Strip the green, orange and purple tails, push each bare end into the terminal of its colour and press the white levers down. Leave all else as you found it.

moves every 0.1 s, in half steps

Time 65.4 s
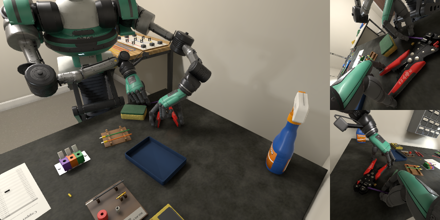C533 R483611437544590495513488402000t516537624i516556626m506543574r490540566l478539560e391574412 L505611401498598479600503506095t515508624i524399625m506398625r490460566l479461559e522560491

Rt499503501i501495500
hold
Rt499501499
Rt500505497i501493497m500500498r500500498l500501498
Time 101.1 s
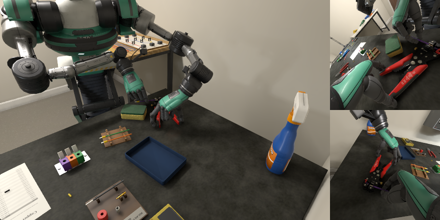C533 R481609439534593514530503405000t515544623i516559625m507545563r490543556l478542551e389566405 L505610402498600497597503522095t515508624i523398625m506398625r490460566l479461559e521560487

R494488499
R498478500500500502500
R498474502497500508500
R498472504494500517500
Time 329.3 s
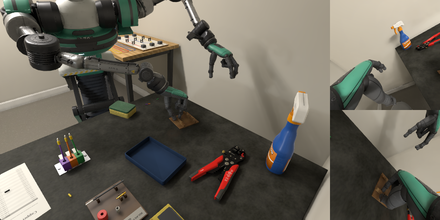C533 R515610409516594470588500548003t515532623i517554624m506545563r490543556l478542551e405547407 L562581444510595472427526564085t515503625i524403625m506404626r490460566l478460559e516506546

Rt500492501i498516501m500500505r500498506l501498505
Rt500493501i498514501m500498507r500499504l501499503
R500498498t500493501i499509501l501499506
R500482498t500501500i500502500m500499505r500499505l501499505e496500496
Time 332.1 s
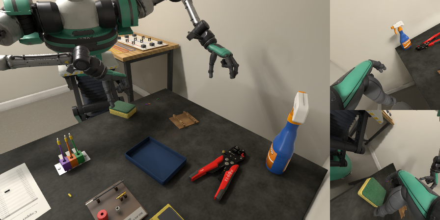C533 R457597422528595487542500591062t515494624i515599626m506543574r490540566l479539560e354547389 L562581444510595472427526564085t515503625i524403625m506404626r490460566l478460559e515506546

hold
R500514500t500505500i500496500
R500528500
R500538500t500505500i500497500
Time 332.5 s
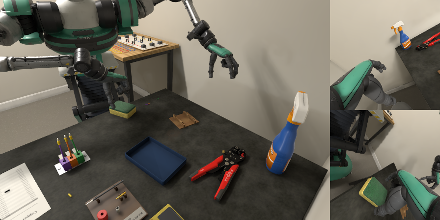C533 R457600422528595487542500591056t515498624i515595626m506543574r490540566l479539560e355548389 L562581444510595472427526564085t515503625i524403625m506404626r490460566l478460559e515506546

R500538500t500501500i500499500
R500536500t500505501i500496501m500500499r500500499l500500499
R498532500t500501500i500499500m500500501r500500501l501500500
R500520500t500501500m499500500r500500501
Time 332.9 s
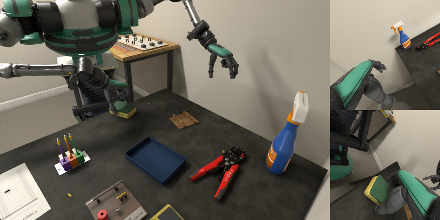C533 R457607422528595487542500591051t515502625i515592626m506543574r490540565l479539559e355551390 L562581444510595472427526564085t515503625i524403625m506404626r490460566l478460559e515506546

R500508500t500504500i500498500m500500498r500500499l500500498
Rt500505500i500496500m500500497r500500497
Rt500502500i500498500m500500501r499500500l500500501
Rt500503499i500499499l500500502
Ri500498499r500500502
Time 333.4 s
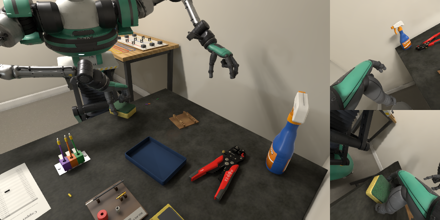C533 R457609422528595487542500591046t515506625i515590626m506543573r490540565l479539559e355552390 L562581444510595472427526564085t515503625i524403625m506404626r490460566l478460559e515506546

Rt500504500i500497500
Rt500505500i500495500
Rt500505500i500495500
hold
Rt500504500i500495500
Ri500495500
Rt500504500i500495500
Ri500495500
Rt500504500i500495500
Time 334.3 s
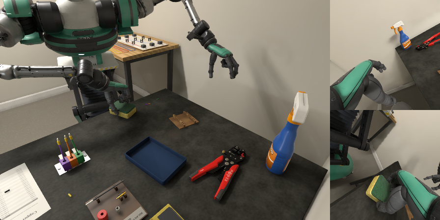C533 R457608422528595487542500591036t515511624i515583625m506543574r490540566l478539560e355552390 L562581444510595472427526564085t515503625i524403625m506404626r490460566l478460559e515506546

Rt500504500i500495500
Rt500499500i500495500
hold
Ri500495500
Ri500495500
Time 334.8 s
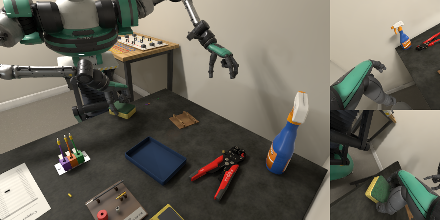C533 R457608422528595487542500591038t515509624i514580626m506543574r490540566l478539560e355552390 L562581444510595472427526564085t515503625i524403625m506404626r490460566l478460559e515506546

Rt500501500i500495500
Ri500495500
Ri500494500
Ri501494500
Rt501501500i501494499
Ri500493499
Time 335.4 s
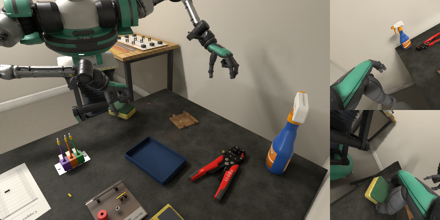C533 R457608422528595487542500591038t515507624i515576626m506543574r490540566l478539560e355552390 L562581444510595472427526564085t515503625i524403625m506404626r490460566l478460559e515506546

Rt500502500
Rt500502500i500495500
Ri501495500
Ri501494500
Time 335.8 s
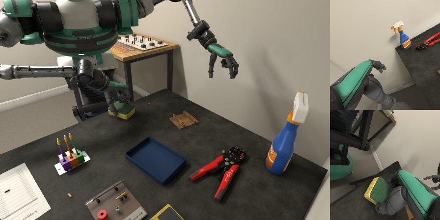C533 R457608422528595487542500591038t515505624i514575626m506543574r490540566l478539560e355552390 L562581444510595472427526564085t515503625i524403625m506404626r490460566l478460559e515506546

hold
Ri500493500
hold
Ri500492499
Ri501490499
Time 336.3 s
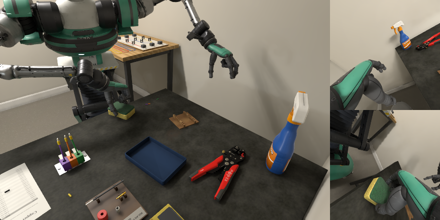C533 R457608422528595487542500591037t515505624i515571626m506543574r490540566l478539560e355552390 L562581444510595472427526564085t515503625i524403625m506404626r490460566l478460559e515506546

Rt500505501i501493499
Rt500510500i501491498m500500498r500500498l500500498
Ri501491498m500500497r500500497
Rm500500497r500500497l501500497
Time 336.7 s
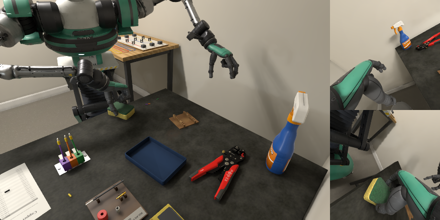C533 R457608422528595487542500591033t515507624i515567626m506543572r490540564l478539558e355552390 L562581444510595472427526564085t515503625i524403625m506404626r490460566l478460559e515506546

Rm500500497r500500497
Rt501508500i501493498m500500497r500500497l501501498
Rm500500497l500500498
Rt500508500i500493498m500500497r500501498l500500498
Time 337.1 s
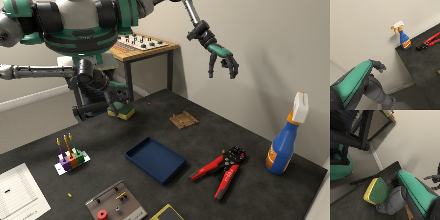C533 R457608422528595487542500591031t515508624i515565625m506543568r490540560l479540555e355552390 L562581444510595472427526564085t515503625i524403625m506404626r490460566l478460559e515506546

Rm500501498l500501498
hold
Rr499501499
R500500500500498500500i501494499
R506500497500494500500i501499500m500500501r500500501l501499501
R512498495500492500500t500506500i500507500m500499505r500498503l500500502
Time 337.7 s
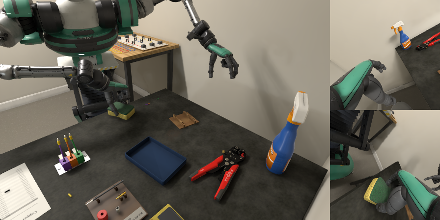C533 R457609422528595487541500591031t515509624i515566625m506544567r490541559l479541554e355552390 L562581444510595472427526564085t515503625i524403625m506404626r490460566l478460559e515506546

R517498492500488500500i500512500m500500504r500497504l500499505
R521500490500484500500i500510499m500501504r500498503l500499504
R523500488500482500500t500505500i500505499m500500504r500500502
R525500488500480500500t500505500i500502500l500500501e538496502
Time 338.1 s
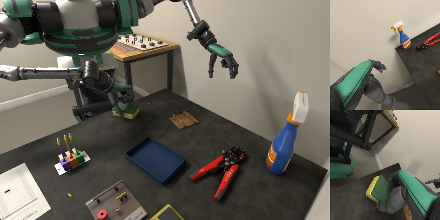C533 R461608421529595490533500595036t515511624i515581625m506544572r490539564l478540558e361553391 L562581444510596472427526564085t515503625i524403625m506404626r490460566l478460559e515506546

R525500488500480500500t500506500i500496500m500499501r500502502
R525498490500480500500t501507500i501491500m500500497r500502499l501500499
R523500490500482500500r500501498l501500497
R521500490500484500500m500500497r500500497
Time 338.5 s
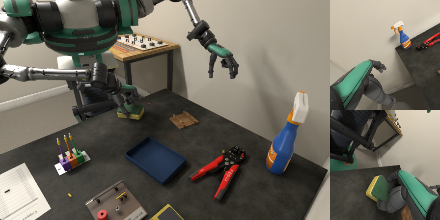C533 R466608418530595495517500599032t515514625i515580625m506544572r490541563l479540558e369553392 L562581444510596472427526564085t515503625i524403625m506404626r490460566l478460559e516506546

R517500492500488500500t500506499m500500497r500500497l500500498
R512498495500490500500m500500497l500500498
R506498497m500500497r500501498l500501498
Rt500503500i500496500m500500499
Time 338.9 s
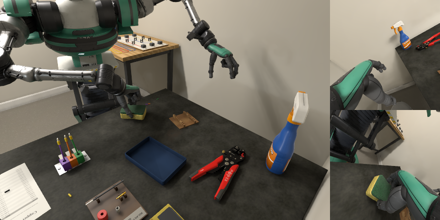C533 R469608417531595497510499599031t515516624i515579625m506544568r490540561l479540555e373553393 L562581444510596472427526564085t515503625i524403625m506404626r490460566l478460559e516506546

Rr500501500l500500501
Rt500502500i500497500m500500502r500500501
Rt500502500r500500502
Ri500497500m500500503r500499502l501499502
Ri500498500
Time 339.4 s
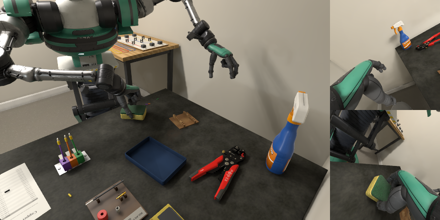C533 R469608417531595497510500599033t515514624i515580626m506544569r490541561l478540556e373553393 L562581444510595472427526564085t515503625i524403625m506404626r490460566l478460559e516506546

Rt500499500i500501500m500500502r500500502
Rt500491500i500508500m500500503r500500502l500500502
Rt500487500i500512500m500500503
Rt500489500i500511500r500500502l500500502
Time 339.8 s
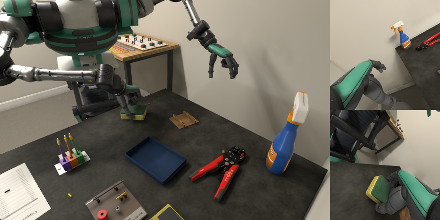C533 R469608417531595497510500599045t515505625i515588626m506543573r490540564l479539558e373553393 L562581444510595472427526564085t515503625i524403625m506404626r490460566l478460559e516506546

hold
R500496500t500497500
R500478500t500495500i500505500
R500458500
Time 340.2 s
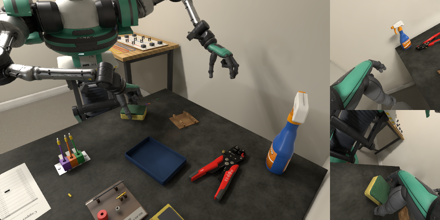C533 R469607417531595497510500599058t515497625i515597626m506544574r490541565l479539560e373553392 L562581444510596472427526564085t515503625i524403625m506404626r490460566l478460559e516506546

R496446498500504500500
R490442497500510500500
R478446496500518500500e462470484
R467454495500528500500
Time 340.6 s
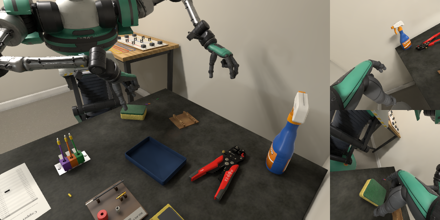C533 R466595416530595494519500598062t515494625i515600626m506544574r490541565l479539560e369548390 L562581444510596472427526564085t515503625i524403625m506404626r490460566l478460559e516506546

R459458494500534500500
R455456492500538500500
R453458492500538500500
R455458492500538500500
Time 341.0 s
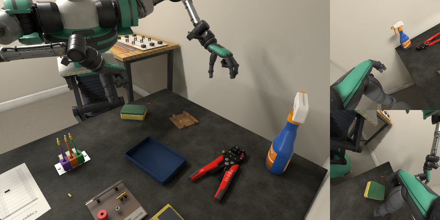C533 R458587415528595487541500591062t515494625i515600626m506544574r490541565l479539560e355542388 L562581444510595472427526564085t515503625i524403625m506404626r490460566l478460559e515506546

R457460492502538500500
R459462494502536500500e442468506
R467472495500528500500
R478480496500518500500
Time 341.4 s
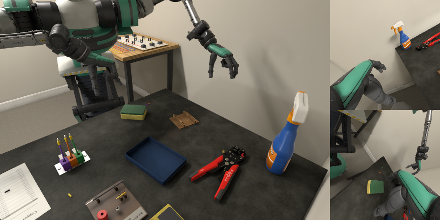C533 R449579413524595480563500577062t515494625i515600626m506544574r490541565l479539560e343537389 L562581444510595472427526564085t515503625i524403625m506404626r490460566l478460559e516506546

R488490497500510502500
R496496498
R500500500500500500500
hold
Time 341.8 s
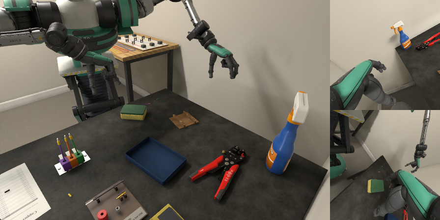C533 R448579413524595480566500575062t515494625i515600626m506544574r490541565l479539560e341536389 L562581444510596472427526564085t515503625i524403625m506404626r490460566l478460559e516506546

hold
hold
hold
hold
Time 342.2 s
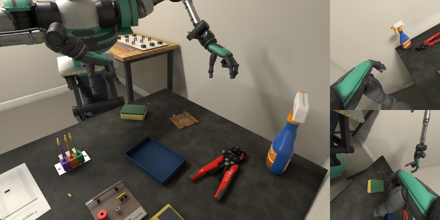C533 R448579413524595480566500576062t515494625i515600626m506544574r490541565l479539560e341536389 L562581444510595472427526564085t515503625i524403625m506404626r490460566l478460559e516506546

hold
hold
hold
hold
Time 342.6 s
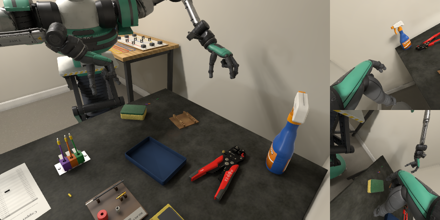C533 R448579413524595480565500576062t515494625i515600626m506544574r490541565l479539560e341536389 L562581444510595472427526564085t515503625i524403625m506404626r490460566l478460559e516506546

done
